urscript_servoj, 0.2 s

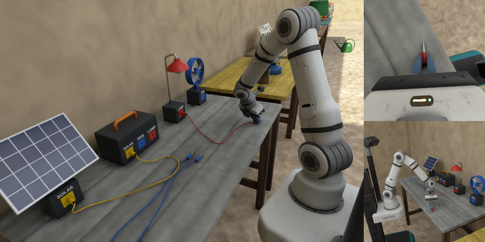R joints 23 20 124 -48 41 118, 427 -271 17, -9 -49 -87, -98 20 -1, 12. Torso joints 371. Base. Camera -68 696 581, 65 -60 -46, -71 -70 -8
servoj([0.3952, 0.3419, 2.1623, -0.8437, 0.7127, 2.0534])
rq_move(226)
set_torso([0.371])
set_base([0.000, 0.000, 0.0000])

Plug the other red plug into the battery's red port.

servoj([0.3927, 0.3095, 2.1497, -0.8063, 0.7442, 2.0057])
rq_move(254)
set_base([0.000, 0.000, 0.0001])
